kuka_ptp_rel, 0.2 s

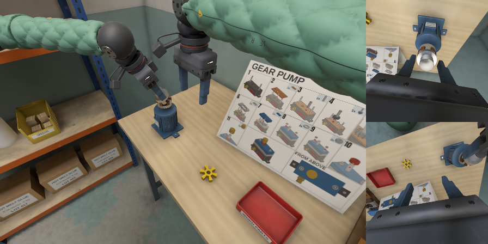R joints 98 3 -86 98 -82 93 -90, 607 267 249, 0 0 -100, -9 100 0, 73. L joints 120 88 -116 140 71 -76 55, 561 417 185, 44 1 -90, 0 100 1, 56. Torso joints 621. Camera 378 -70 520, 36 63 -68, 86 -51 -2

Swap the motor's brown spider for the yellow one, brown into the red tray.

L: PTP_REL {A1 -0.31, A2 -0.14, A3 -0.16, A4 -0.18, A5 -0.35, A6 0.34, A7 0.07}
